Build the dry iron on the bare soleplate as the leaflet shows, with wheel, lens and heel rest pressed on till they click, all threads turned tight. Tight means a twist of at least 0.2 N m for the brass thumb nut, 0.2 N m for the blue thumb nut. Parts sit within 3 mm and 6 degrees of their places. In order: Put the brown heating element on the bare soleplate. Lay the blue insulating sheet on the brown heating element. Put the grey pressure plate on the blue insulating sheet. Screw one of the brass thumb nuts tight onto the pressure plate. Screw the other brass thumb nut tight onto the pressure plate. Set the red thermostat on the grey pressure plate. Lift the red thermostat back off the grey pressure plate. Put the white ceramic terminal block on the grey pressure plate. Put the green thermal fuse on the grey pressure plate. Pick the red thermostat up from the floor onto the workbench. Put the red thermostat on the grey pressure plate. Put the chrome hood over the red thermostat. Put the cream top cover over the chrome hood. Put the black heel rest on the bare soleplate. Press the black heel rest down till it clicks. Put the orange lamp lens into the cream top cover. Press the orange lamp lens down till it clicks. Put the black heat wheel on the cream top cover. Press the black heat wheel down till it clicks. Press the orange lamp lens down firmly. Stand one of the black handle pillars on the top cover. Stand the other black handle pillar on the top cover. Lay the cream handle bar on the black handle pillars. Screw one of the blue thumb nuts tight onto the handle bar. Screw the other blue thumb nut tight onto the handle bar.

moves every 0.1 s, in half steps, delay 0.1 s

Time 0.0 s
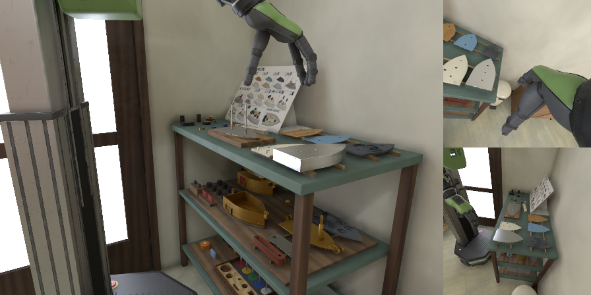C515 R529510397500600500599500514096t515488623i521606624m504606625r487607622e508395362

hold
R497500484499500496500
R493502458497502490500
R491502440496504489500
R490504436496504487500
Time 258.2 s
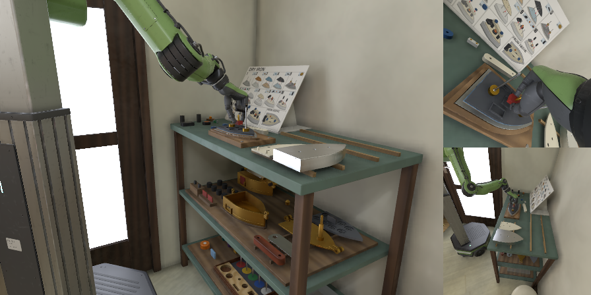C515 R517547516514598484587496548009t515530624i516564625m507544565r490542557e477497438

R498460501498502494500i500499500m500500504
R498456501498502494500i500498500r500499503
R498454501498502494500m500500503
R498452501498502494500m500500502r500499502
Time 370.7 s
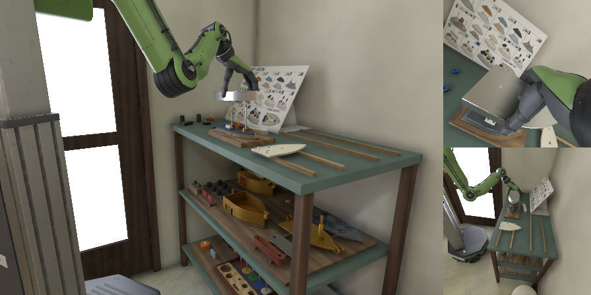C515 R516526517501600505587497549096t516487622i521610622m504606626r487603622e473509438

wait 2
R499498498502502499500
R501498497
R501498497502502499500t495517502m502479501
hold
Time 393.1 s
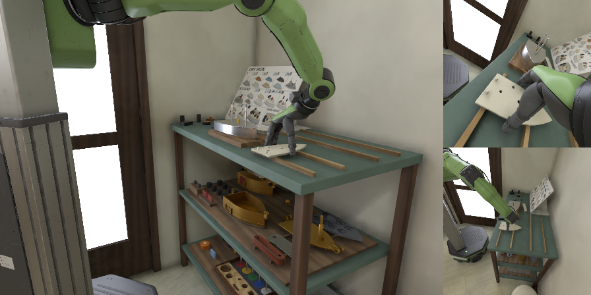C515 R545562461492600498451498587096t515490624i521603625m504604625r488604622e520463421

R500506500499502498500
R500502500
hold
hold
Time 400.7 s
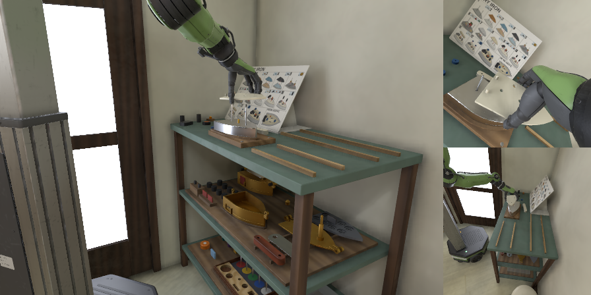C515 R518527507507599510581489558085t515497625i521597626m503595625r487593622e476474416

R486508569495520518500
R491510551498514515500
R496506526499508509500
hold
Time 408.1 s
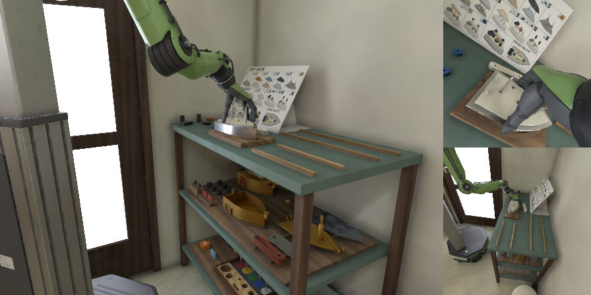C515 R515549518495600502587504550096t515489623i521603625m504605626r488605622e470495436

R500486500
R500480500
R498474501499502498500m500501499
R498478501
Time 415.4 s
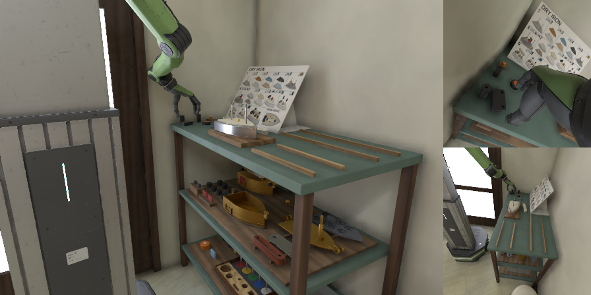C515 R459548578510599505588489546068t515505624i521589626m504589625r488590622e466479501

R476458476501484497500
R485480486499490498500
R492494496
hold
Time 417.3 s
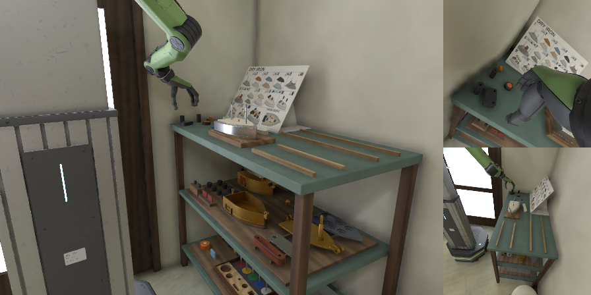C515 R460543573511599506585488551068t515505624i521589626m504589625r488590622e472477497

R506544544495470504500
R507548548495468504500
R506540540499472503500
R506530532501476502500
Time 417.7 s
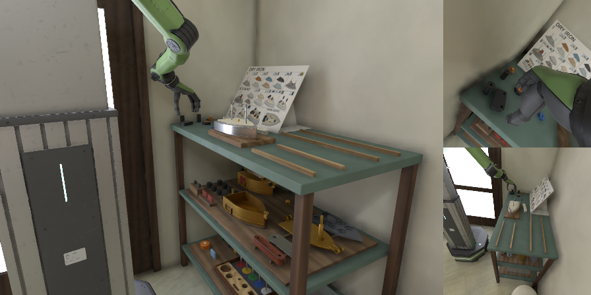C515 R461551581508600505574491566068t515505624i521589626m504589625r488590622e469478498

R503522522501482502500
R502512512501490502500
hold
hold
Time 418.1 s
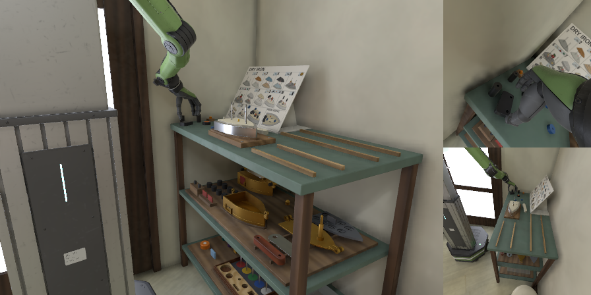C515 R461555585506600506566492574068t515505624i521589626m504589625r488590622e467480500

hold
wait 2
R502510499
R504520499498498501500
R502524499498498501500
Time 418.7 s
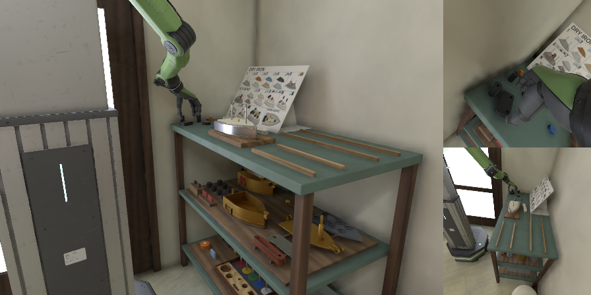C515 R462557585505600505566493575068t515505624i521589626m504589625r488590622e466480500

R500520500499500503500
R499518498499500503500
R499516498
R500512500
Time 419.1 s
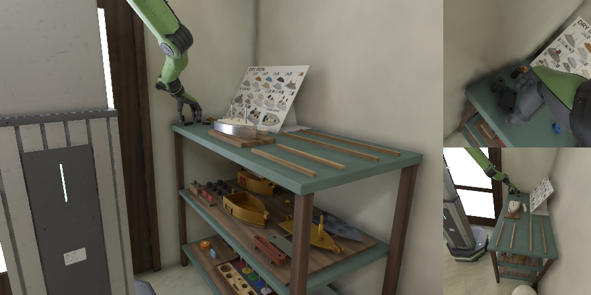C515 R462561585504600504566495575068t515505624i521589626m504589625r488590622e464482500

R501508502500500500500
R501506502500500500500
R500506500
R499504498500500500500
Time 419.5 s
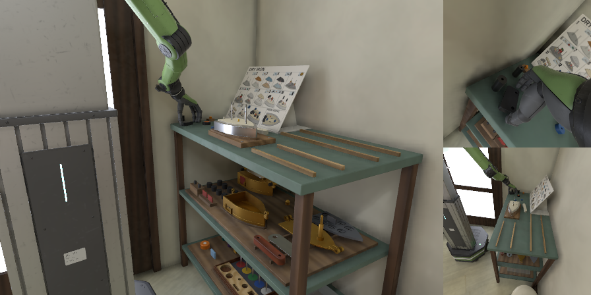C515 R462563585503600503566496575068t515505624i521589626m504589625r488590622e463483500

hold
Rt500504500i500496500m500496500r500496500
Rt500512500i500489500m500488500r500488500
Rt500501500i500499500m500499500r500494500
Rt500506500i500498500m500499500r500495500
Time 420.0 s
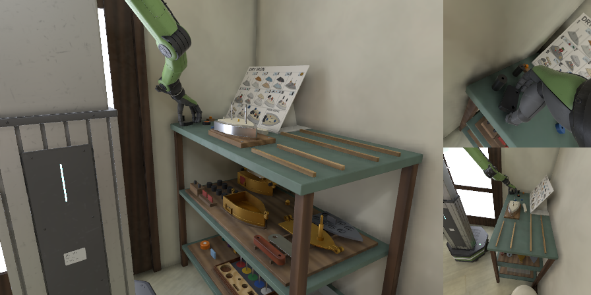C515 R462563585503600503566496575056t515511624i521583626m504582625r488582622e463483500

Rt501511499i500495500m500500499
Rt501518498i500490499m500495499r500498500
Ri500489499
Rt501515498i499486499m500495500r500497500
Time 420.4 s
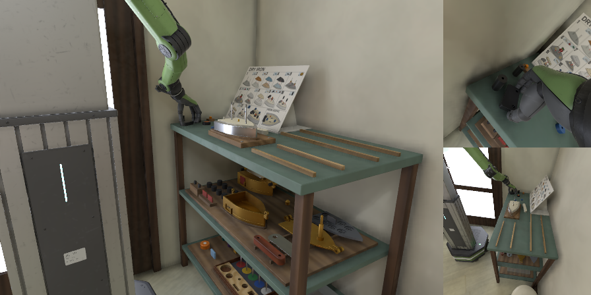C515 R462563585503600503566496575053t514515624i521585625m504581624r488580622e463483500

Rt502515498i499485499m500496500r500496500
hold
Rm500498500
hold
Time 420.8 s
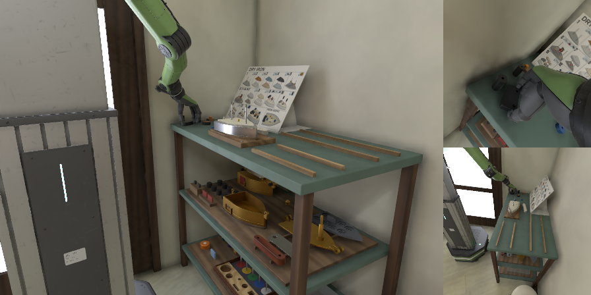C515 R462563585503600503566496575050t514515624i521584625m504576624r488576622e463483500

R500498500
R500496500
R500492500
R500490500
R500486500501500497500
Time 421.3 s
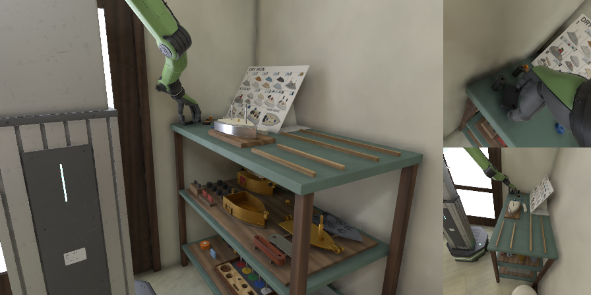C515 R462562585504600503566495575050t514515624i521584625m504575624r488576622e463482500

R499482498501502497500
R498474501501508497500
R498466494501514497500
R500462460503514497500
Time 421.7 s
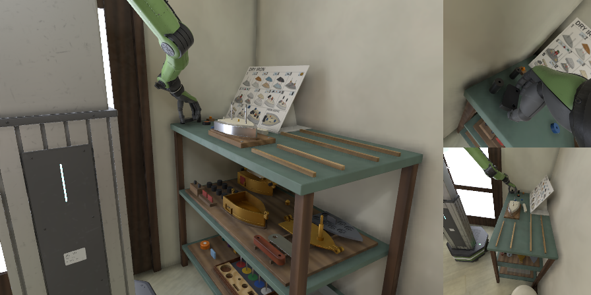C515 R462557585505600504569493572050t514515624i521584625m504575624r488576622e466480500

R503462424503512497500
R506460406503510497500
R505458404503510497500
R503460405501510497500
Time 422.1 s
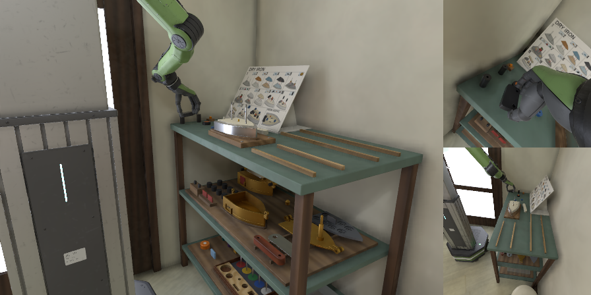C515 R463550572508600506574490567050t514515624i521584625m504575624r488576622e475474493

R502460407501510497500
R502460407501510497500
R502458407499510498500
R502458407499510496500t503515498
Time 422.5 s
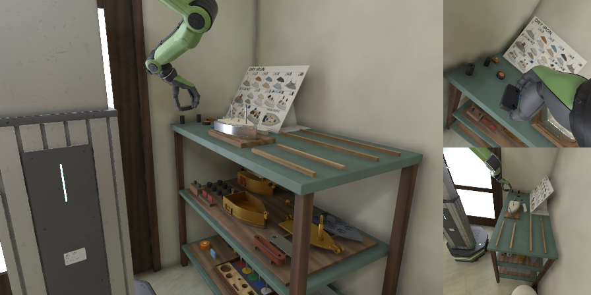C515 R464539550510599507579487560050t514515624i521584625m504575624r488576622e489458487

R502458407499510498500
R504458413499510498500
R504462421499510498500
R503470436497508499500
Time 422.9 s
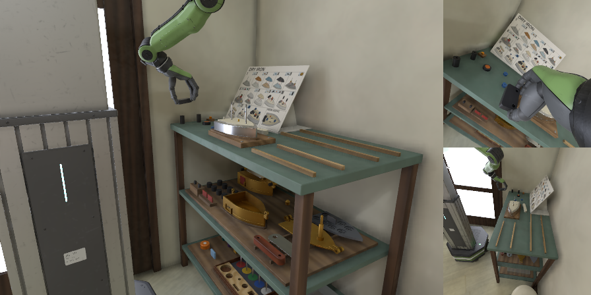C515 R465530531513599507583486554050t515515624i521584625m504575624r488576622e495445488

R501476451497506499500
R500486475
R499496492
hold
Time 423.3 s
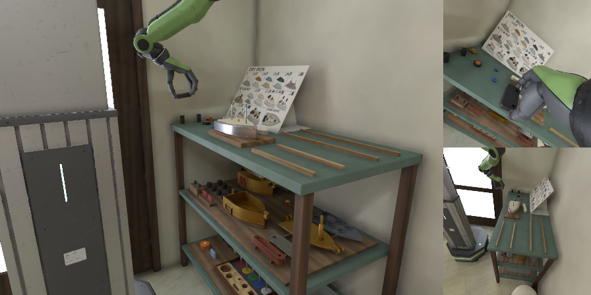C515 R465525522514599506584485552050t515515624i521584625m504575624r488576622e496442489

hold
B501500501
B509500505
B523500513
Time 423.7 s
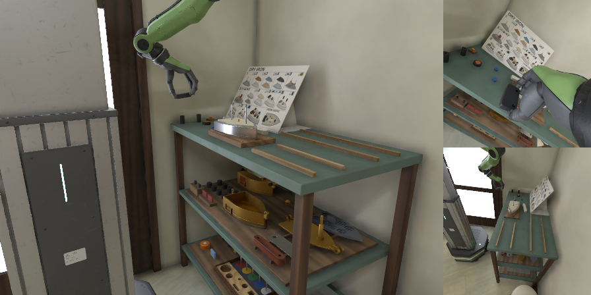C515 R465526522514599506584486552050t515515624i521584625m504575624r488576622e496442488

B538501522
B549501530
B555502532
B554502531
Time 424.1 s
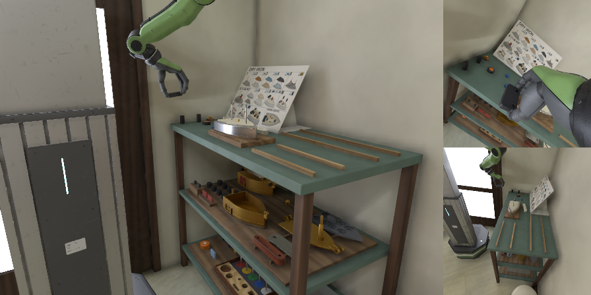C515 R449526542513599507581486557050t515515624i521584625m504575624r488576622e479442514

B547501526
B535501518
B520500511
B506500502
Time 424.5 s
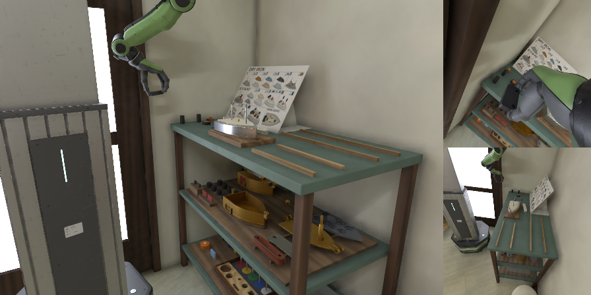C515 R429526561513599507576486563050t515515624i521584625m504575624r488576622e465442532

B499500492
B498500484
B500500476
R499500503 B500500468
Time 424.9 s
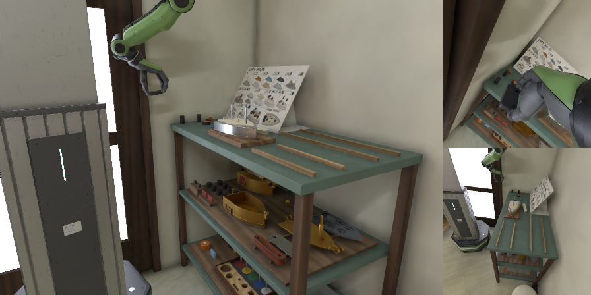C515 R433526558513599507578486561050t515515624i521584625m504575624r488576622e468442527

B500500460
R501500497 B500500452
B501500446
B501500440
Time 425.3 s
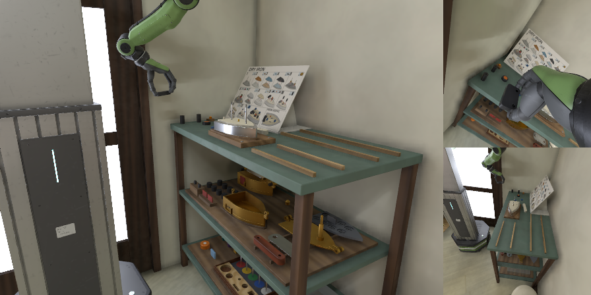C515 R444526550514599505585486551050t515515624i521584625m504575624r488576622e476442513

B500500434
B500500429
B500500425
R501500497 B500500422
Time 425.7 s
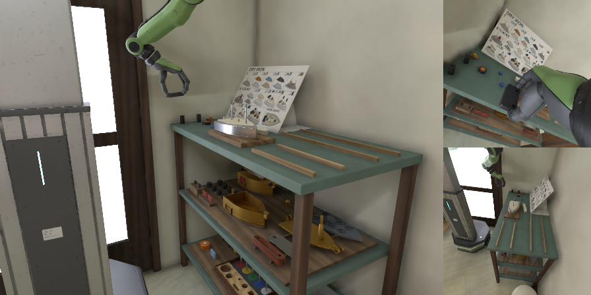C515 R460526533514599502593486533050t515515624i521584625m504575624r488576622e484442490

B500500419
B501500418
B501500416
B500500416
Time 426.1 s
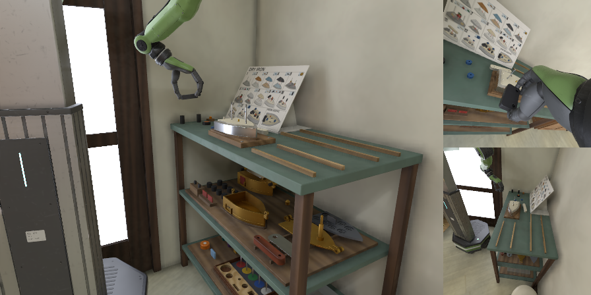C515 R474526509514599499599486509050t515515624i521584625m504575624r488576622e487442461

B500500416
R499498498 B500500418
B500500421
B500500424
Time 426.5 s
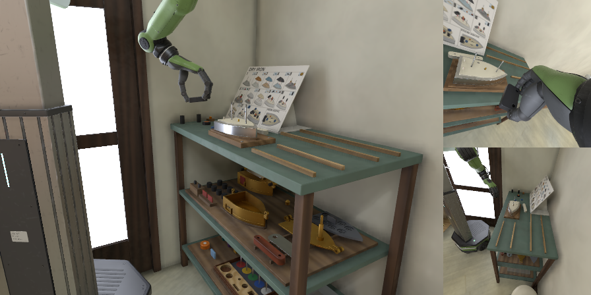C515 R482526485514599496598486487050t515515624i521584625m504575624r488576622e484441439

B501500428
B501500433
B500500438
B500500444
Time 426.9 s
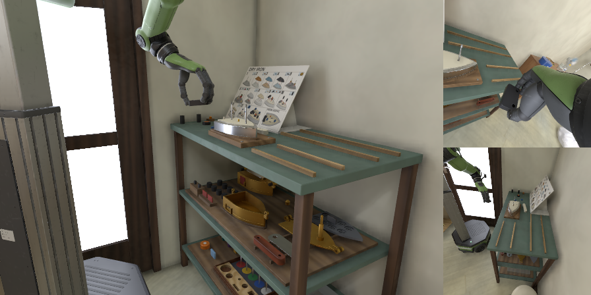C515 R483526457512599493592486464050t515515624i521584625m504575624r488576622e474441410

B500500451
B500500458
R501500502 B500500465
Rt501515498 B500500473
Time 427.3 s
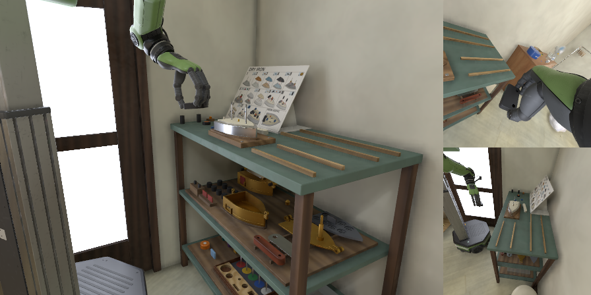C515 R481526441511599491586486452050t515515624i521584625m504575624r488576622e466441397

R501500502 B500500482
B500500490
R499498503
hold
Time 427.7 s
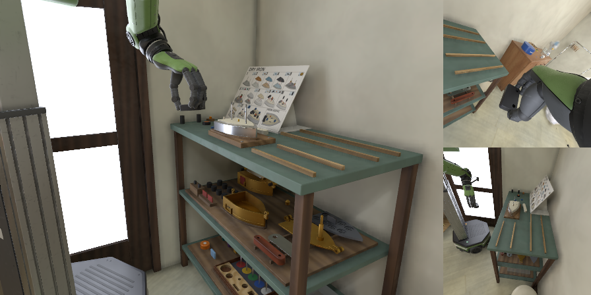C515 R480526436511599490584486447050t514515624i521584625m504575624r488576622e464442393

R501500502
hold
hold
hold
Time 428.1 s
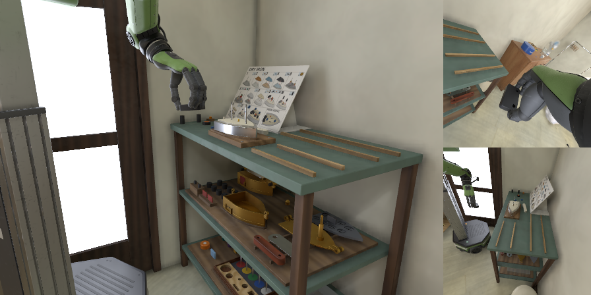C515 R480526436511599490584486448050t514515624i521584625m504575624r488576622e463442393

R500502500
R500512500e500512500
R500526500e500526500
R498540501e497540499
R498550501e493550498
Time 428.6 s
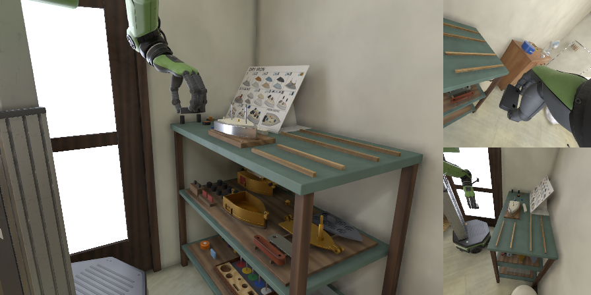C515 R480529436511599490584486448050t514515624i521584625m504575624r488576622e463445393

R498556501e491556497
R499552503e493552498
R498544501e500544500
R498542501e502542499
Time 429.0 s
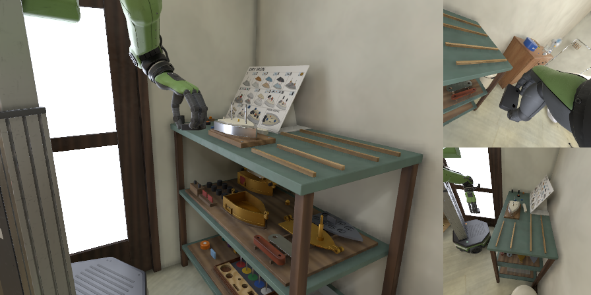C515 R481541436510599491584487447050t514515624i521584625m504575624r488576622e462458393

R498548501e497546499
R498548501e497548499
R498546501e500544500
R498540501e503540501
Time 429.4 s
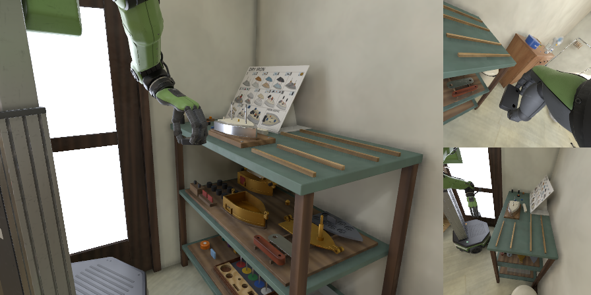C515 R480551436510599490584486447050t514515624i521584625m504575624r488576622e462468393

R498532501e509534503
R498518501e507520502
hold
hold
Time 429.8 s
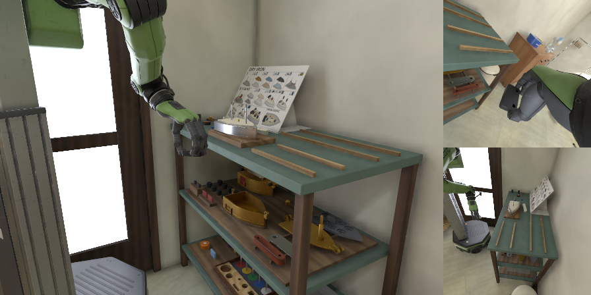C515 R480557436511599490584486448050t514515624i521584625m504575624r488576622e464473393

hold
hold
R509492516501496497500
R520482536503492495500
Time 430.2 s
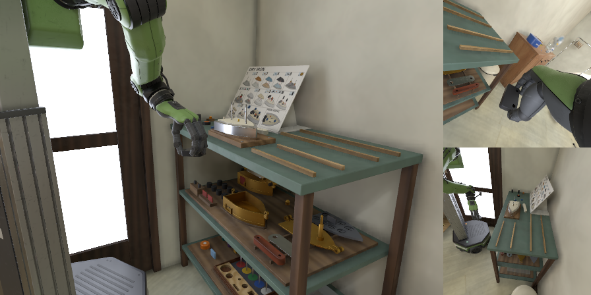C515 R480556436511599490584486448050t514515624i521584625m504575624r488576622e464473394

R530474554502488493500
R533468565502484493500
R539462576502482493500
R540458582502480493500
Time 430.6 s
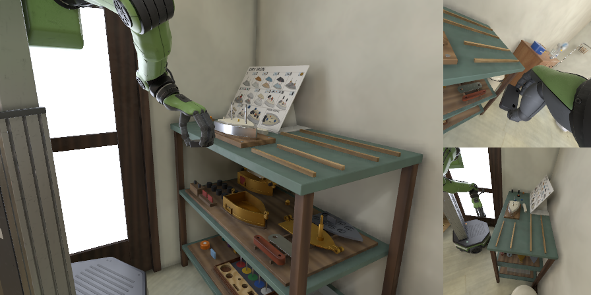C515 R487550448516598493588483456050t514515624i521584625m504575624r488576622e468476398

R537456585500480494500
R536458587501478496500
R534460588499478498500
R532460588498476501500
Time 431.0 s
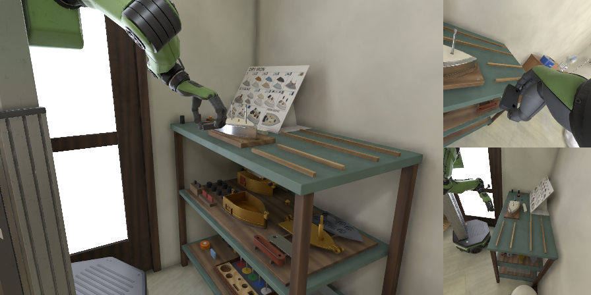C515 R495541467520598496593480470050t514515624i521584625m504575624r488576622e468487405

R529460592498476501500t503516498
R527460592499474503500
R523460593497472503500
R521462594497470503500
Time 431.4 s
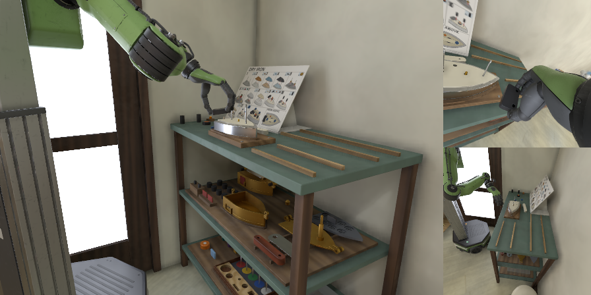C515 R501533487519598498597481488050t515515624i521584626m504575624r488576622e466503419

R517464595497468505500
R516468596495468506500
R514474598495468506500
R512480599497466505500
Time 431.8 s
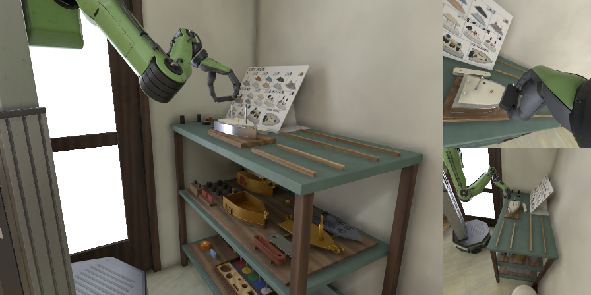C515 R505526508515599499598485511050t515515624i521585626m504575624r488576622e465514441

R509490596497468505500
R509500587495470506500
R505512570495476506500
R503518549497482503500
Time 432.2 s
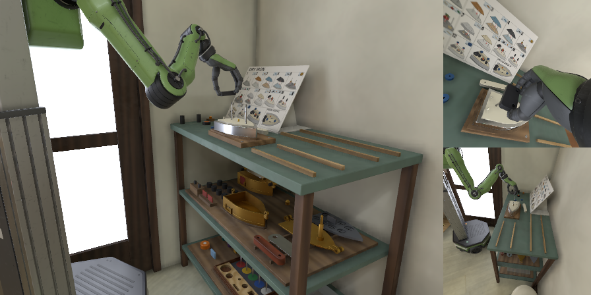C515 R507524525511599499594490531050t515515624i521585626m504575624r488576622e463518457

R500514525499490503500
R499504509500496500500
hold
hold
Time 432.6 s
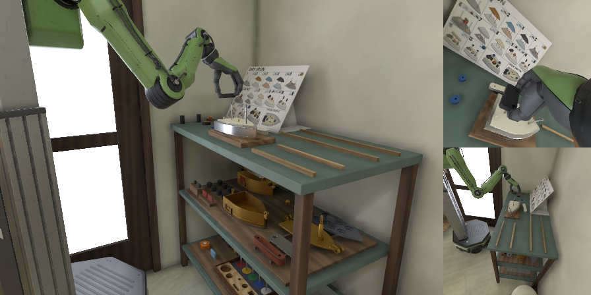C515 R507527532509600498591493540050t515515624i521585626m504575624r488576622e460519463

hold
hold
R499500498
R501500497
hold
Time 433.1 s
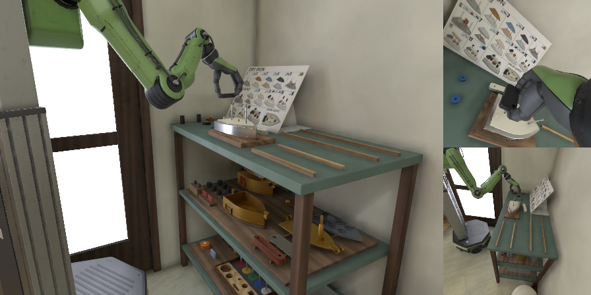C515 R507527532509600498591492540050t515515624i521585626m504575624r488576622e460519463

hold
Rt501515498
hold
R498514501
R500542500501500504500
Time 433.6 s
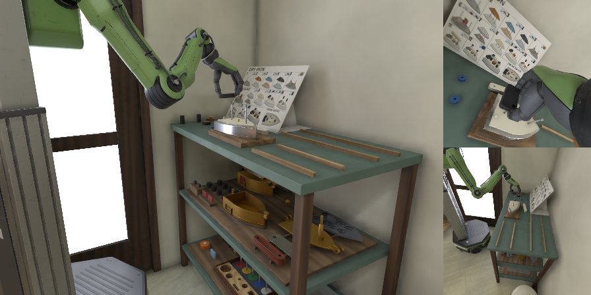C515 R507528532509600498591492540050t515515624i521584626m504575624r488576622e460519462

R499560498
R499560498503500503500
R499546498503500503500
R500532500
